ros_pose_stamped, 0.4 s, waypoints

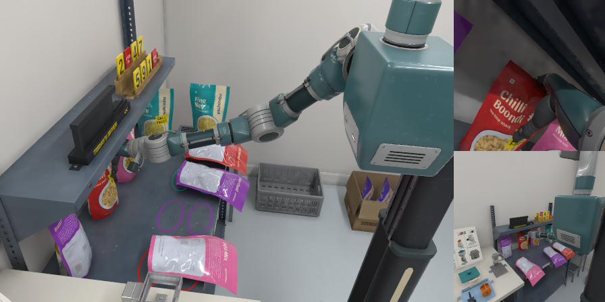R 770 -220 190, 63 -9 -77, 76 -11 64, 96, tips 15 -21 118, 21 109 123, 4 109 124, -13 109 120, -27 99 105. Base. Camera 316 654 850, 5 -83 -55, -99 -9 5
pose: {position: {x: 0.7697, y: -0.2195, z: 0.1900}, orientation: {x: 0.710, y: 0.617, z: 0.223, w: 0.256}}
gripper: {position: 0.0960}
thumb: {thumb_x: 0.0150, thumb_y: -0.0209, thumb_z: 0.1183}
index: {index_x: 0.0209, index_y: 0.1089, index_z: 0.1229}
middle: {middle_x: 0.0040, middle_y: 0.1088, middle_z: 0.1241}
ring: {ring_x: -0.0125, ring_y: 0.1093, ring_z: 0.1203}
little: {little_x: -0.0272, little_y: 0.0993, little_z: 0.1049}
base: {forward: 0.0000, left: 0.0000, turn_left: 0.000}

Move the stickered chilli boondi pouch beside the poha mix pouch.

pose: {position: {x: 0.7780, y: -0.2203, z: 0.1782}, orientation: {x: 0.716, y: 0.623, z: 0.208, w: 0.237}}
gripper: {position: 0.0933}
thumb: {thumb_x: 0.0150, thumb_y: -0.0105, thumb_z: 0.1235}
index: {index_x: 0.0209, index_y: 0.0969, index_z: 0.1249}
middle: {middle_x: 0.0041, middle_y: 0.0970, middle_z: 0.1253}
ring: {ring_x: -0.0125, ring_y: 0.0976, ring_z: 0.1212}
little: {little_x: -0.0282, little_y: 0.0973, little_z: 0.1059}
base: {forward: 0.0000, left: -0.0004, turn_left: 0.000}
